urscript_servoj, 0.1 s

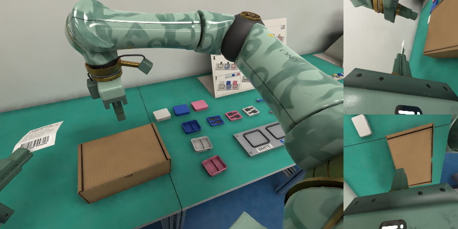R joints 112 32 -88 99 138 -118 33, 518 -131 168, -1 -1 -100, -97 26 1, 0. L joints 21 20 -13 137 67 -60 98, 497 74 197, 65 -76 -6, -11 -2 -99, 0. Torso joints 212. Base. Camera 189 -50 469, 57 -44 -69, -61 -79 0
servoj([1.9481, 0.5607, -1.5295, 1.7361, 2.4023, -2.0673, 0.5748]) # right
rq_move(255) # right
servoj([0.3715, 0.3434, -0.2192, 2.3987, 1.1623, -1.0505, 1.7103]) # left
rq_move(254) # left
set_torso([0.212])
set_base([0.000, 0.000, 0.0000])

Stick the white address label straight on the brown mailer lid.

servoj([1.9479, 0.5591, -1.5307, 1.7358, 2.4029, -2.0671, 0.5763]) # right
servoj([0.3514, 0.1832, -0.3674, 2.3754, 0.9707, -1.0538, 1.6675]) # left
rq_move(255) # left
set_base([0.000, 0.000, 0.0002])
